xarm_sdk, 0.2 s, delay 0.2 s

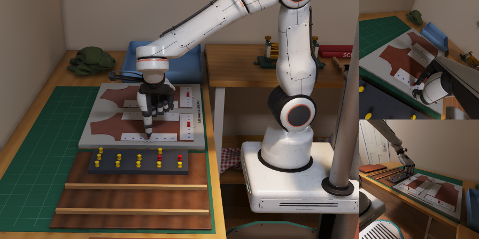R 487 -48 73, 0 7 -100, 0 -100 -7, 5, tips 21 47 177, 22 85 178, 9 62 106, -14 57 94, -31 55 84. Base. Camera 393 1292 785, 0 -89 -46, -100 0 1
arm.set_servo_cartesian([487.2, -48.0, 73.1, -175.9, 0.0, -0.3])
arm.set_gripper_position(34)
arm.move_thumb(21.0, 46.9, 176.6)
arm.move_index(22.1, 85.0, 177.8)
arm.move_middle(9.0, 62.3, 105.7)
arm.move_ring(-14.1, 57.3, 93.6)
arm.move_little(-30.7, 55.3, 84.3)
base.move(0.0, 0.0, 0.0)

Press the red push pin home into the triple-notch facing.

arm.set_servo_cartesian([487.0, -48.4, 60.0, -176.0, 0.0, 0.2])
arm.set_gripper_position(35)
arm.move_thumb(21.2, 46.9, 176.1)
arm.move_index(21.6, 85.9, 177.9)
arm.move_middle(8.9, 62.1, 105.8)
arm.move_ring(-14.2, 57.5, 93.6)
arm.move_little(-30.1, 54.8, 84.4)
base.move(-0.1, 0.0, 0.0)
